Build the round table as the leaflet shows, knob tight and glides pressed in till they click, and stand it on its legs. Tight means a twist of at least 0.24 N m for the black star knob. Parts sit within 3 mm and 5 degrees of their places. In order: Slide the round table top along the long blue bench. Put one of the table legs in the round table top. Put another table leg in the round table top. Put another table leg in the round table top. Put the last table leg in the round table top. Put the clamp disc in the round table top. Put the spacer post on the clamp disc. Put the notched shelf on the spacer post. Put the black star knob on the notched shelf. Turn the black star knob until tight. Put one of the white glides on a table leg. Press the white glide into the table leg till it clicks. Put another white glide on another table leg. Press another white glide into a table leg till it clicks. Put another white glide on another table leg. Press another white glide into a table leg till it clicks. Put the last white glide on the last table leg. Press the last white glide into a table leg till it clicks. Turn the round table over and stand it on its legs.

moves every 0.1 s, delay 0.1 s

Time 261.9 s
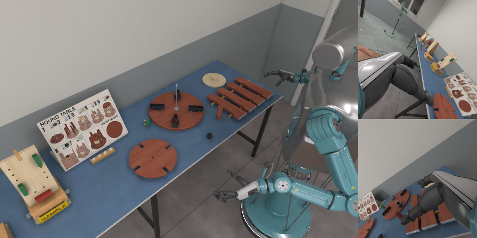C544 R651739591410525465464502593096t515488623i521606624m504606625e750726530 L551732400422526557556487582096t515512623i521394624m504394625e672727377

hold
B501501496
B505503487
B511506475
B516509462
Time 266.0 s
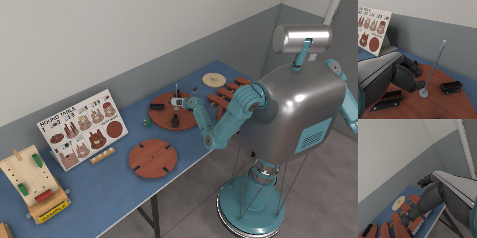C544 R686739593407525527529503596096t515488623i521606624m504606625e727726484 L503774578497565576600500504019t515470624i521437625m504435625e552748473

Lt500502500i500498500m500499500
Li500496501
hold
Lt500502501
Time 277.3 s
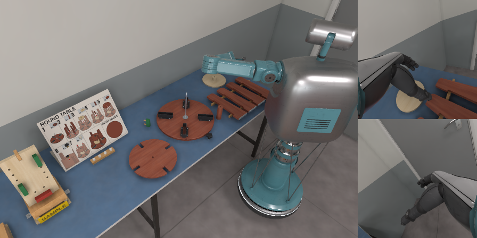C544 R780760593433525570573503569096t515488623i521606624m504606625e754745483 L602750647539589525513522403083t515502625i521404626m504404625e547689554

R500522500e494521505 L500522500e501514503
R500522500e494521505 L500522500e501514503
R500523500e493522506 L500523500e501516503
R500523500e492522506 L500523500e501517503
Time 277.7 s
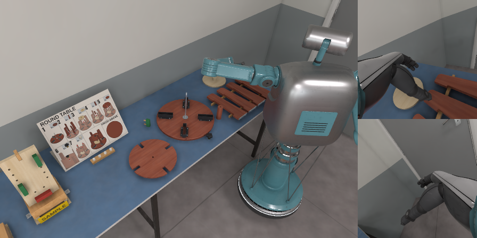C544 R780770593433525570573503569096t515488623i521606624m504606625e751756486 L602760647539589525513522403083t515502625i521404626m504404625e548697556

R500522500e493521506 L500521500e501516502
R500520500e493520506 L500519499e501514501
R500516500e493519505 L500516499e501512500
R500510500501500500500e494516504 L500510499501500500500e501509499
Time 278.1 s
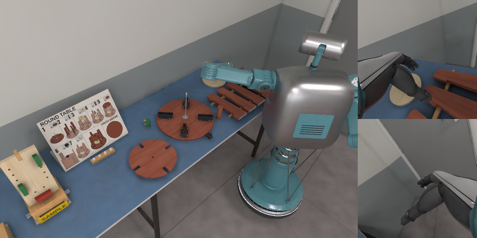C544 R780778593433525570573503569096t515488623i521606624m504606625e748764488 L602769647539589525513522403083t515502625i521404626m504404625e548703556

Re496509503 Le501505498
R500501499
hold
hold
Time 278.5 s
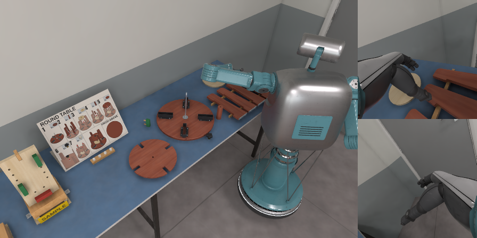C544 R780779593433525570573502569096t515488623i521606624m504606625e747767489 L602769647539588526513523404083t515502625i521404626m504404625e548704556

hold
hold
L521508500501509506500
L542515501502519512500
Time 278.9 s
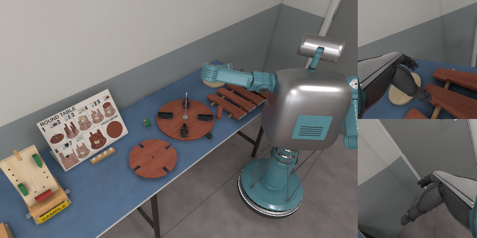C544 R780779593433525570573502569096t515488623i521606624m504606625e747767489 L602770647538589526512523403083t515502625i521404626m504404625e548704556

L550517501501523515500
L548513499500523515500
L547508498499524515500e515568529
L547503499498525514500
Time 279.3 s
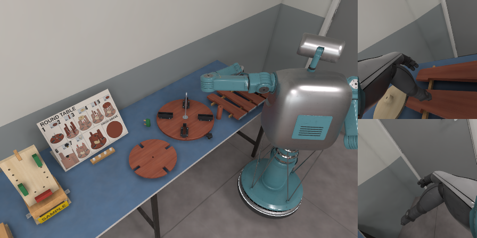C544 R779779593433525570573502569096t515488623i521606624m504606625e747767489 L624776646524596514472521406083t515502625i521404626m504404625e551734568

L546500500497525514500
L544499499496525514500
L541500500495525514500
L536504500496522513500
